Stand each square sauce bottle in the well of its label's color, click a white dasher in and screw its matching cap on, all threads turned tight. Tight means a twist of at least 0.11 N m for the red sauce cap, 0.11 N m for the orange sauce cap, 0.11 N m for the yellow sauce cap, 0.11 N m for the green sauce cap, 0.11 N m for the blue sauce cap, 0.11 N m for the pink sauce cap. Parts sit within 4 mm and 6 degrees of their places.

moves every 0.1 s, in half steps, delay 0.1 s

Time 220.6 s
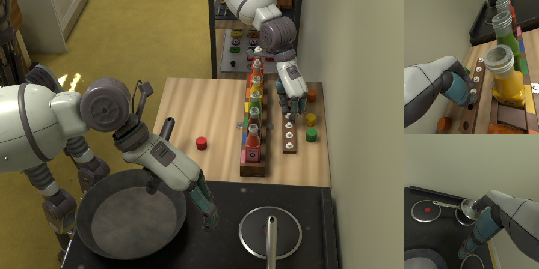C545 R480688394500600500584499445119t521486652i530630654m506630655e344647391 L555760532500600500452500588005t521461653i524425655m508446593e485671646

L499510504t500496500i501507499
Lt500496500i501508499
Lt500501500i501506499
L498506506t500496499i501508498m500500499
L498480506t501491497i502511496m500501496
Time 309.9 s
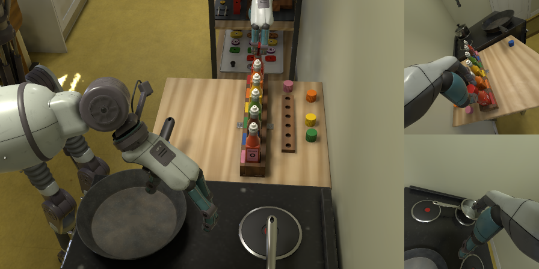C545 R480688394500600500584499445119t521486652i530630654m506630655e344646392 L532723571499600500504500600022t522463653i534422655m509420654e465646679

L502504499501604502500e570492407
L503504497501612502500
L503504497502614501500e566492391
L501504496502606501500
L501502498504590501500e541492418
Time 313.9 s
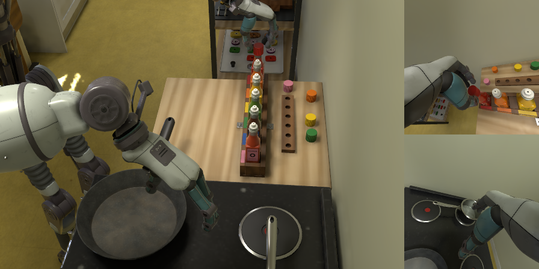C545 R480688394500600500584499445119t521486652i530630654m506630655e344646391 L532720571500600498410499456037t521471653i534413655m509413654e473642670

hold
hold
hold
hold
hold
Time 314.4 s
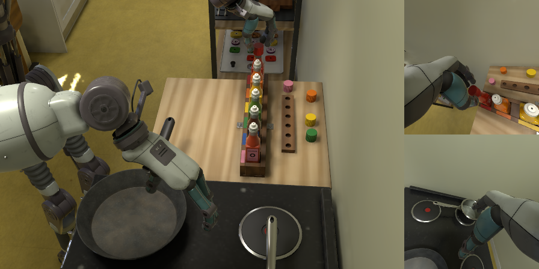C545 R480687394501600500584499445119t521486652i530630654m506630655e344646391 L532720571501600500418501442037t521471653i534413655m509413654e478642663

hold
L501502498
hold
hold
hold
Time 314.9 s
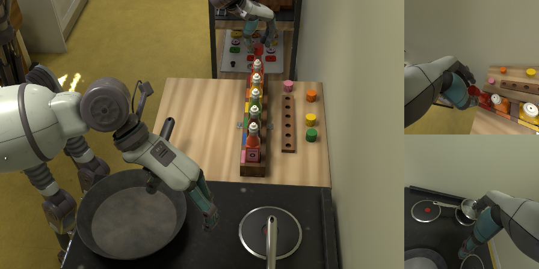C545 R480688394500600500584499445119t521486652i530630654m506630655e344647391 L532721571501600500418501442037t521471653i534413655m509413654e478642663

hold
L501506498t500498500i499504500m500503500
L500512500t500496500i499506500m500505500
L500514500t500496500i500506500m500505500
L500510500t500496500i500506500m500505500
Lt500496500i500506500m500505500e501494498
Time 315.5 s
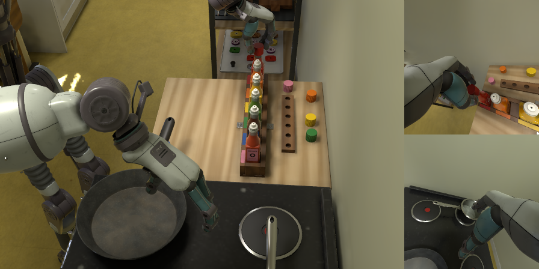C545 R480688394500600500584499445119t521486652i530630654m506630655e344647391 L532723571501600500418501442029t522468653i533419655m509418654e478642662

Li500501499m500505500
Li500503499m500501500
L498502499500504500500t501491498i499506498m500503498
L500500500500530500500t501489497i499507498m500504498
L499502502498560501500
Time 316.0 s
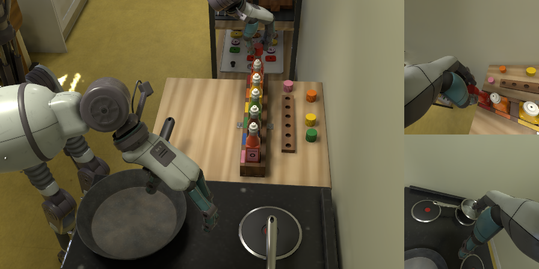C545 R480688394500600500584500445119t521486652i530630654m506630655e344646392 L532723570501600500418501443024t522466653i534421655m509421655e478642662

L499502504498584501500t500489497
L498502506498598499500t501487497i499508498m499505498
L499502504498596499500t501485496m499506498
L499502502496588499500
L502504501496580499500
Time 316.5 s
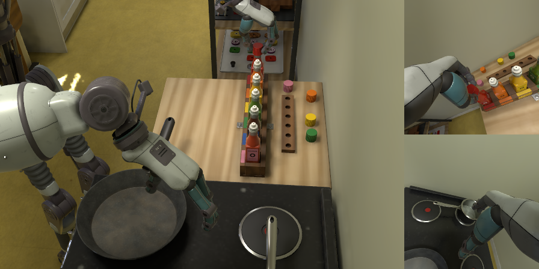C545 R480688394501600500584499445119t521486652i530630654m506630655e344646392 L532723571500600501401500512023t522465653i534422655m509421654e465646680

L504504501496572501500i498509498
L501502502496566501500
L501504502498562501500
L501504502498562499500
L502504501498562499500
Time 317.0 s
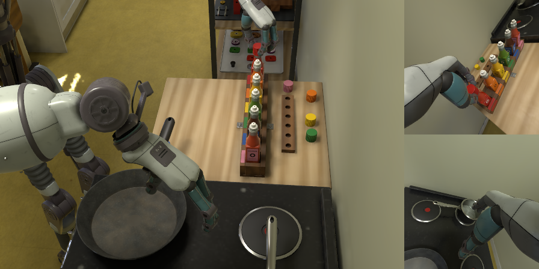C545 R480688394500600500584499445119t521486652i530630654m506630655e344646392 L532724571500600500428500569023t522464653i534422655m508421654e457648687

L504504501498560501500e513490489
L504504501499560502500
L504504501499564502500
L502504501499568502500
L502504501499570502500
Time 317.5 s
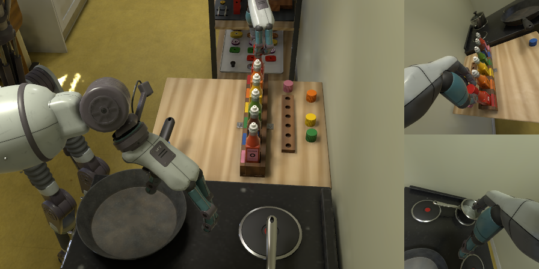C545 R480688394500600500584499445119t521486652i530630654m506630655e344647391 L532724571500600499476501597023t522464653i534422655m508421654e461647684

L502504501502576501500
L502504501502588501500e558488431
L502504499501600502500
L502504499501608502500e570490401
L503504497502614501500
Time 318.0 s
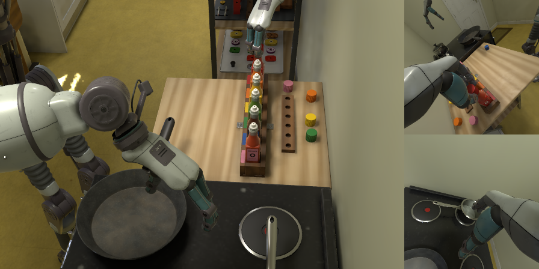C545 R480687394501600499584499445119t521486652i530630654m506630655e344646392 L532724571500600499549501587023t522464653i534422655m508421654e474645669

L503504497502616501500e562492390
L501504498502616501500
L501504498504616501500t500486497i499509497e542488404
L501504498504616499500
L501504496504602499500e523484438
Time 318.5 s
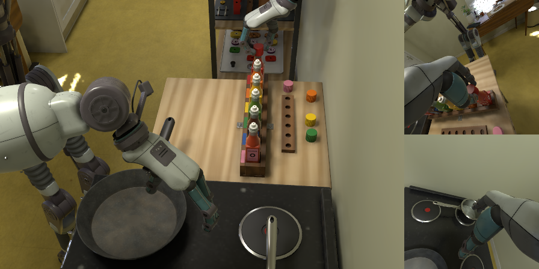C545 R480688394500600500584499445119t521486652i530630654m506630655e344646391 L533724571500600498600500503022t522465653i534422655m508421654e488643645

L499504498504584501500
L501504498502550501500
L502504501502520501500
hold
L500504500
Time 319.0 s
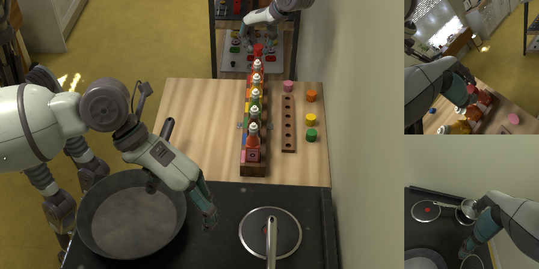C545 R480688394500600500584499445119t521486652i530630654m506630655e344646391 L533724570499600500584500445023t521465653i534422655m508421654e491641636

hold
Lt501489497i499507498m500504498
L501502498t500496499i500503499m500502499
L500500500t500501500i500499500m500499500
hold
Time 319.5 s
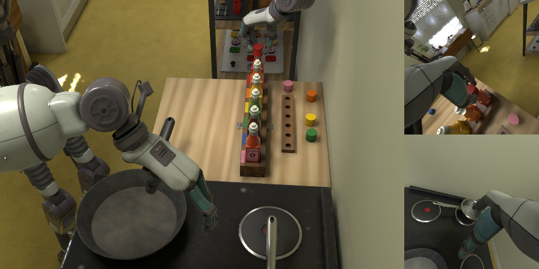C545 R480688394500600500584499445119t521486652i530630654m506630655e344647391 L533724570499600500583501445023t521465653i534422655m508421654e491641636

Li500499500m500499500
Lt500501500i500499500m500499500
L500500500500496500500t500503500i500498500m500497500
L500500500501472498500t500506500i499492500m500494500
L500500500500444500500i499493500e493502519
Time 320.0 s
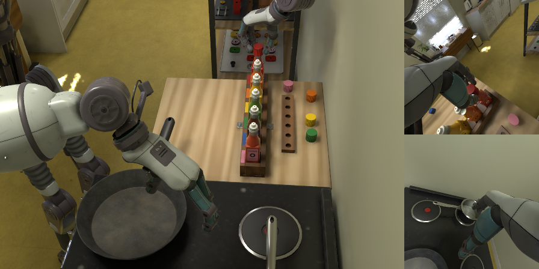C545 R480688394500600500584499445119t521486652i530630654m506630655e344646391 L533724571500600500585501448029t521468653i534419655m508418654e491641636

L501496502500416500500t500502500i500496500
L503490503500396500500m501499500e479506556
L501490504500386500500e469508577
L501490504498384501500e459508591
L499494504498384501500e448508602
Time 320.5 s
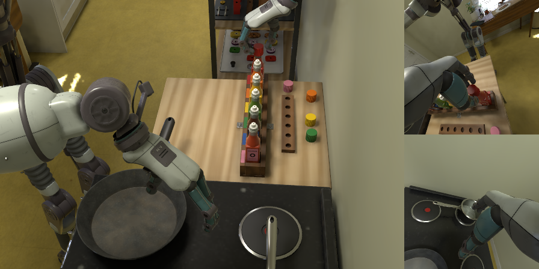C545 R480688394500600500584499445119t521486652i530630654m506630655e344647391 L533722571500600502596500529038t521471653i534413655m509413654e487642647

L499496504498384499500
L498498501496388499500
L499496502496392499500e428508601
L499498502496404499500
L498498499496416499500
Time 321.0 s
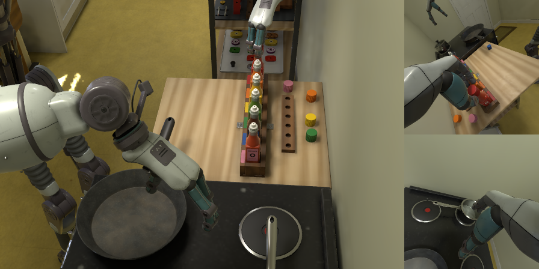C545 R480687394501600500584499445119t521486652i530630654m506630655e344647391 L533722571499600501526499597038t521471653i534413655m509413654e472644672

L498500499499424498500
L498500499499428498500
L498498499499434498500
L498498499499438498500
L498498499499438498500
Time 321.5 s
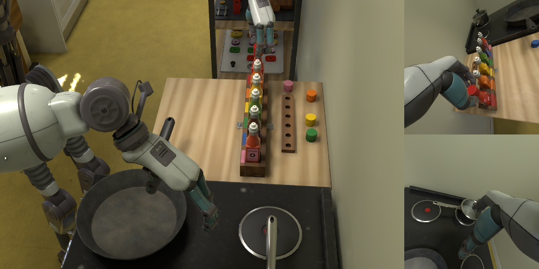C545 R480688394500600500584499445119t521486652i530630654m506630655e344647391 L532722571499600501461499592038t521471653i534413655m509413654e460647685

L498500499498438499500
L500500500499438498500
L501500498501438498500
L499500498501436498500
L499500498501430498500
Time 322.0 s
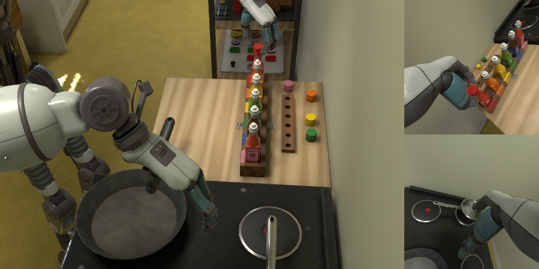C545 R480688394500600500584499445119t521486652i530630654m506630655e344647391 L532722571499600499418500557038t521471653i534413655m509413654e457648687

L501500498502422499500
L501500498502414499500e548482451
L501500498502406499500
L501498496502398499500
L501502496504390501500e579482397
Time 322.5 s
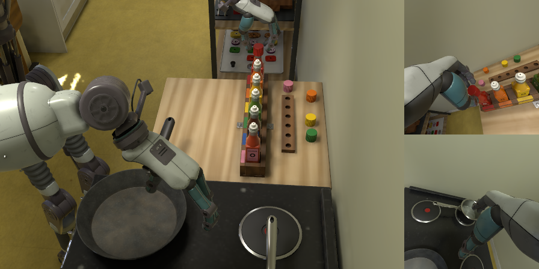C545 R480687394501600499584499445119t521486652i530630654m506630655e343646392 L532721571500600498401500483038t521471653i534413655m509413654e467645678

L501502496506392502500e577474388
L501496496506404502500
L501498498506426502500e543488424
L500496500504460501500
hold
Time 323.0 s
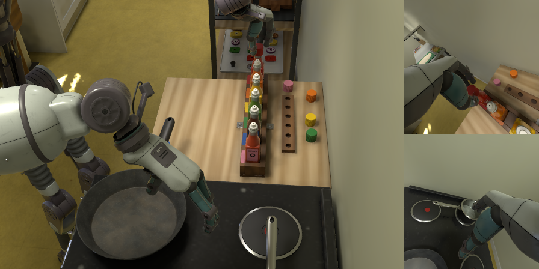C545 R480688394500600500584499445119t521486652i530630654m506630655e344647391 L533722570501600499445499417038t521471653i534413655m509413654e483642655

hold
hold
hold
L501508498t500499500i500502500
L500514500t500496500i500505500m500504500
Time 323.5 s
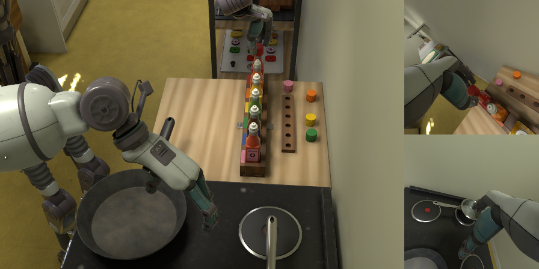C545 R480688394500600500584499445119t521486652i530630654m506630655e344646391 L532722570500600500446500416038t521471653i534413655m509413654e484641653

L499512502t500495500i500506500m500505500
L500508500t500495500i500506500m500505500
L500504500t500496500i500506500m500505500
Lt500496500i499501500m500505500
Lt500497499i499503499m500501499
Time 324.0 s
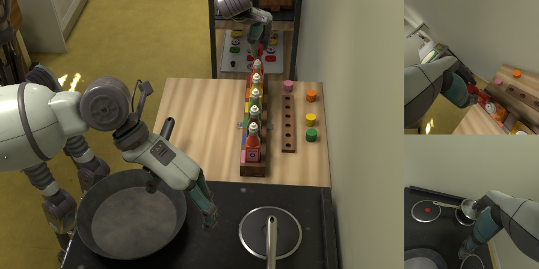C545 R480688394500600500584499445119t521486652i530630654m506630655e344646391 L532724571500600500446500416026t521466653i534420655m509420655e484642652

L500500500500504500500t501487497i499508498m499505498
L500502500500530500500t502482495i499511497m499507497
L500502500500560500500
L499502502498588499500t502481495i498511497m500509497e451502582
L497502503498606499500t502479494i498513496m500510496
L497504503498612499500t502477493i498514496m500511496
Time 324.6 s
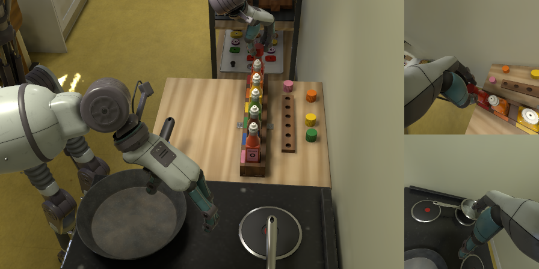C545 R480688394500600500584500445119t521486652i530630654m506630655e344646392 L532724570500600500418500442023t521464653i534422655m509421654e479642662

L499504504496608499500t502475492
L499504502496596501500
L499504502496586501500
L501504502496580501500
L501504502496572501500
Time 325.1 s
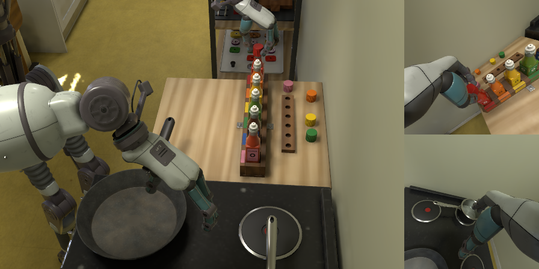C545 R480688394500600500584499445119t521486652i530630654m506630655e343646392 L532725571500600501404500530022t521464653i535422655m509421654e462647683

L501504502496564501500
L501504502498562501500
L501504502498560499500
L502504501498560499500
L502504501499560502500e516492486
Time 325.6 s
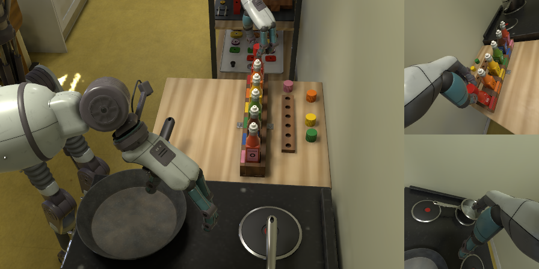C545 R480688394500600500584499445119t521486652i530630654m506630655e344646392 L532725571500600500438500579022t521464653i535422655m509421654e457648687

L502504501499562502500
L502504501499562502500
L502504501499568502500t504476493
L502504501499572502500e543490454
L502504501499578502500
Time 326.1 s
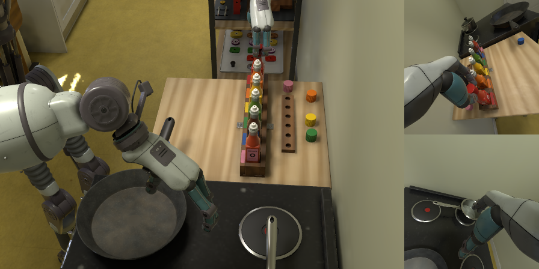C545 R480688394500600500584499445119t521486652i530630654m506630655e344646392 L532725571500600500491500600022t521464653i535422655m509421654e463647682

L502504499501588502500
L501504498501600502500e567492412
L501504496501608502500
L501504498502614501500e568494392
L501504498502616501500
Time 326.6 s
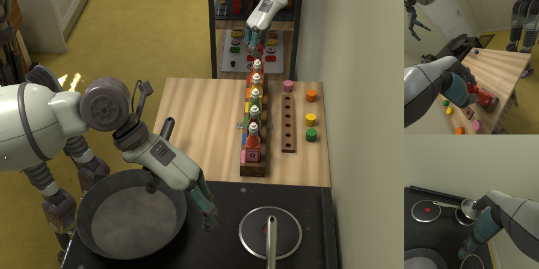C545 R480688394500600500584499445119t521486652i530630654m506630655e344646391 L533725571500600499568501574022t521464653i535422655m509421654e478645663

L501504498504614501500e550490397
L501504498504602501500t502476492i497514495
L500504500504584501500e525490436
L499504502504552501500t497476492i497516495m499508497
L499504502
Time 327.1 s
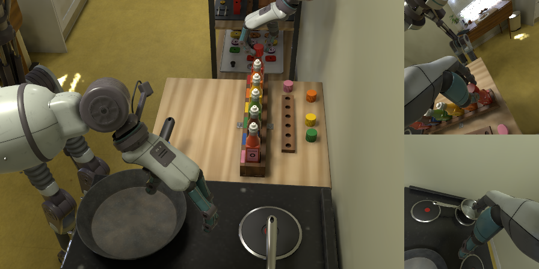C545 R480688394500600500584500445119t521486652i530630654m506630655e344646392 L533725570500600499599500489021t528464653i534421655m509423653e489643642

Lt492476492
hold
Lt494481494i498513496m501505498
L499502502t498493498i499505498m500502499
L499500502t501500500i500499500m501500500
